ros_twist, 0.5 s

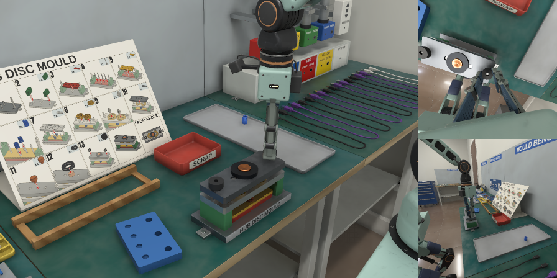R 385 -70 123, 0 0 -100, 49 -87 0, 27. Base. Camera -21 633 561, 56 -69 -46, -77 -63 0

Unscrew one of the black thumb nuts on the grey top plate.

twist: {linear: {x: 0.000, y: 0.000, z: 0.001}, angular: {x: 0.00, y: -0.01, z: 2.22}}
gripper: {position: 0.018}
cmd_vel: {linear: {x: 0.000, y: 0.000}, angular: {z: 0.000}}
